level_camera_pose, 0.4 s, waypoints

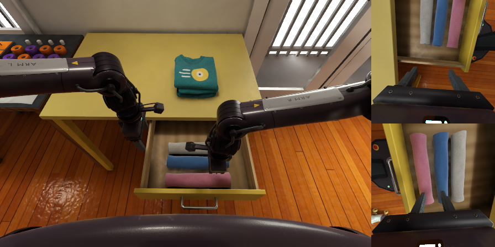R 95 621 239, -4 100 9, 1 -9 100, 38. L -149 547 310, 9 100 0, 0 0 -100, 80. Base. Head 0 56. Camera 1419, 0 83 55, 100 0 0
R524655310496600509501491600038 L463637328509600500500500400080 B500500500 E500500

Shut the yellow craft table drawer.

R517656297500599513500487599030 L451629323507600500500500400080
